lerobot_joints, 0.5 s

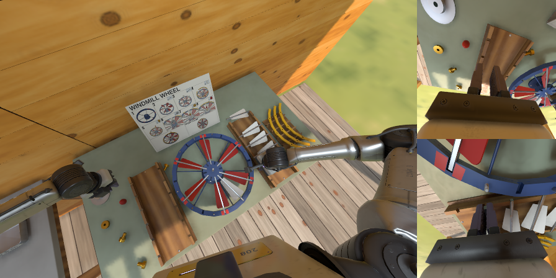R joints 60 66 -114 127 -136 61 -28, 275 -304 84, 0 -1 -100, 97 25 0, 6. L joints 90 73 -122 126 70 -64 -99, 352 353 195, 0 -1 -100, 39 -92 1, 18. Torso joints 483. Base. Head -15 69. Camera 214 -15 801, 35 -9 -93, -26 -97 0
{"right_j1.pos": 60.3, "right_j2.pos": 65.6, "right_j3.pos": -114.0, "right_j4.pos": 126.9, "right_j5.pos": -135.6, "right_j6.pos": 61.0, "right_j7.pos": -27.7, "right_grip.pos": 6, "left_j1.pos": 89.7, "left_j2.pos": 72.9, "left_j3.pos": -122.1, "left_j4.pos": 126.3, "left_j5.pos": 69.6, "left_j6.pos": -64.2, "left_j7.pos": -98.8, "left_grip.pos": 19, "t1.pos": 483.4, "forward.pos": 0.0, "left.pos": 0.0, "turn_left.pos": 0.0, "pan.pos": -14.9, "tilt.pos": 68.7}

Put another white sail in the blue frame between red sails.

{"right_j1.pos": 62.7, "right_j2.pos": 46.3, "right_j3.pos": -107.3, "right_j4.pos": 129.4, "right_j5.pos": -129.5, "right_j6.pos": 77.6, "right_j7.pos": -4.8, "right_grip.pos": 0, "left_j1.pos": 89.7, "left_j2.pos": 72.9, "left_j3.pos": -122.1, "left_j4.pos": 126.3, "left_j5.pos": 69.6, "left_j6.pos": -64.2, "left_j7.pos": -98.8, "left_grip.pos": 19, "t1.pos": 483.5, "forward.pos": 0.2, "left.pos": 0.0, "turn_left.pos": 0.0, "pan.pos": -14.9, "tilt.pos": 68.6}
